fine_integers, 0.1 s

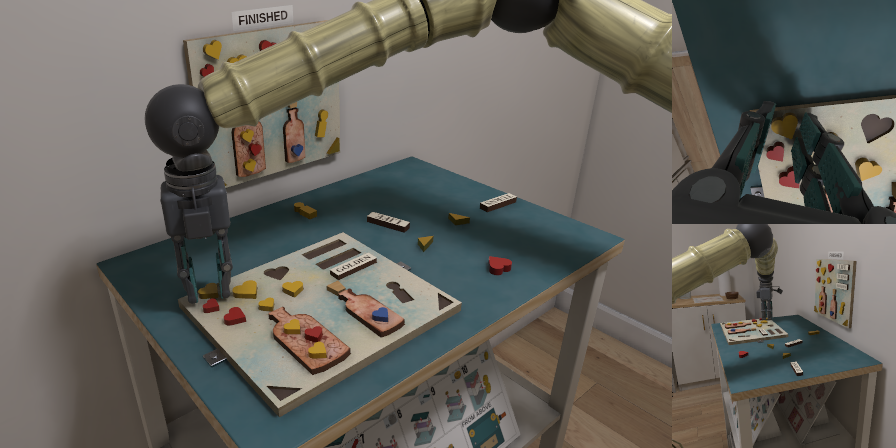R 751 253 39, 0 0 -100, -50 -87 0, 31. Base. Camera 157 582 477, 63 -62 -47, -71 -70 -2
75096,25308,3894,-30333,8116,16,3106,0,0,0

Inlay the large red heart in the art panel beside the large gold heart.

74905,24995,5172,-30224,8513,20,3106,3,1,-2
